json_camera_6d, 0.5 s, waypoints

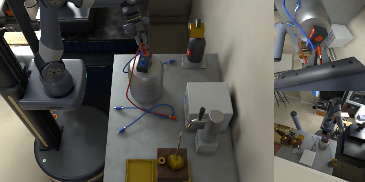R 32 -200 1333, 34 90 28, 89 -40 21, 16. Base. Camera 2097, -4 -55 -83
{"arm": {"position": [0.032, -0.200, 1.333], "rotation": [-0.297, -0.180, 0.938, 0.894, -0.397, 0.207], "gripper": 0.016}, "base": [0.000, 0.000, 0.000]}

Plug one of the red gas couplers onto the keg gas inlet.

{"arm": {"position": [0.035, -0.202, 1.346], "rotation": [-0.306, -0.178, 0.935, 0.895, -0.390, 0.218], "gripper": 0.000}, "base": [0.000, 0.000, 0.000]}
